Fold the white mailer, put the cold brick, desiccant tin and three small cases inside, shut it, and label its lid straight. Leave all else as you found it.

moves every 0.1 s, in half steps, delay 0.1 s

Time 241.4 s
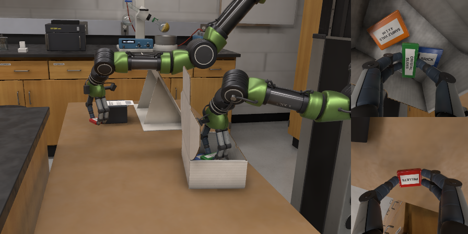C516 R427596567500600500569500427045t500470645i512531646m488531646e525532568 L532601498500600500444500583027t500522645i512478646m488479646e628551475

hold
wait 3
R503498496
hold
hold
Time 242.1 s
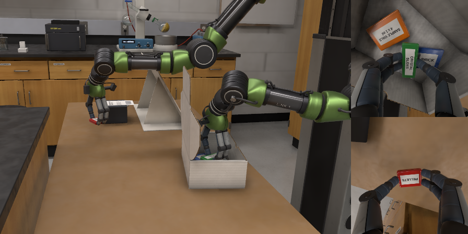C516 R427596567500600500569500427045t500470645i512531646m488531646e525532568 L532601498500600500444500583027t500522645i512478646m488479646e628551475

hold
hold
R525494495 Lt500494498i500505498m500507498
R549490489 Lt500501500i500501500m500501500
R583484481 Lt500501500i500498500m500498500
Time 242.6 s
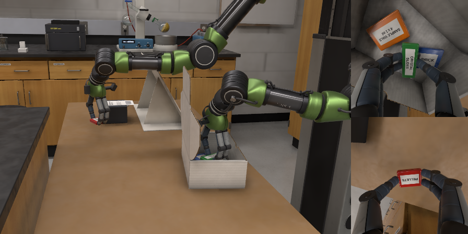C516 R429596566500600500568500427045t500470645i512531646m488531646e525532568 L532601498500600500444500583028t500523645i512478646m488479646e628551475

R609480474 L503496501t500502500i500497500m500497500
R628480470 L502476499t500503500i500496500m500496500
R636478468 L502450499t500508500i500492500m500491500
R638478469 L502412499t500508500i500492500m500491500
